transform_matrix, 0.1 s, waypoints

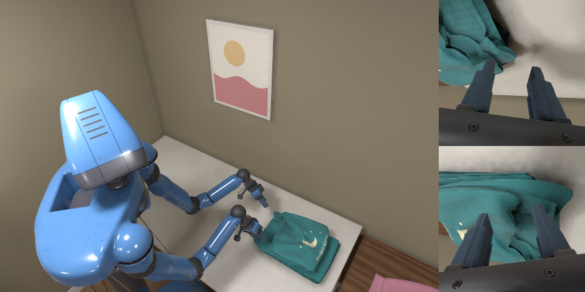R 565 58 944, 45 -9 -89, -66 63 -40, 50. L 645 282 930, 47 -25 -84, -1 96 -29, 40. Base. Camera 355 -794 2286, 5 77 -64, 99 -13 -8
right matrix: -0.602 -0.662 0.446 0.565 -0.767 0.634 -0.094 0.058 -0.221 -0.399 -0.890 0.944; gripper: 0.050
left matrix: -0.880 -0.006 0.475 0.645 -0.142 0.958 -0.250 0.282 -0.453 -0.288 -0.844 0.930; gripper: 0.040
base: 0.000 0.000 0.000

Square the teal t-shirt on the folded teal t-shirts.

right matrix: -0.590 -0.618 0.519 0.582 -0.783 0.595 -0.181 0.072 -0.197 -0.513 -0.835 0.934
left matrix: -0.822 -0.202 0.533 0.670 -0.403 0.867 -0.292 0.274 -0.403 -0.455 -0.794 0.927
